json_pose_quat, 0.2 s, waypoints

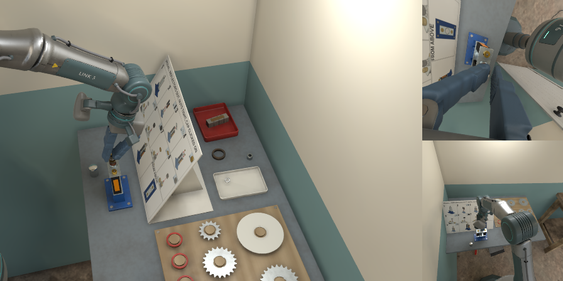R 420 313 182, -31 -14 -94, -86 -37 34, 8. Base. Camera 767 -479 1145, -6 68 -73, 99 13 4
{"arm": {"position": [0.420, 0.313, 0.182], "rotation": [0.145, 0.823, -0.542, -0.094], "gripper": 0.008}, "base": [0.000, 0.000, 0.000]}

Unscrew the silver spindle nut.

{"arm": {"position": [0.423, 0.309, 0.183], "rotation": [0.145, 0.822, -0.542, -0.095], "gripper": 0.009}}
